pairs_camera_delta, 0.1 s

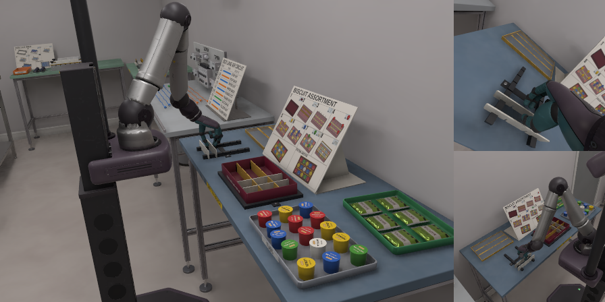R -66 -33 1783, 8 94 34, 95 -17 25, 17, tips 15 31 124, 24 63 126, 7 62 125, -10 40 66, -21 39 59. Base. Camera 1460, -7 -94 -34

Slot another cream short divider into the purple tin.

position x=+1 y=+6 z=+3 rotation rx=+0.1 ry=+0.0 rz=-0.1 grip=+1 thumb thumb_x=+0 thumb_y=+0 thumb_z=+0 index index_x=+0 index_y=+1 index_z=+0 middle middle_x=+0 middle_y=+0 middle_z=+0 ring ring_x=+0 ring_y=+0 ring_z=-1 little little_x=+0 little_y=+0 little_z=+0
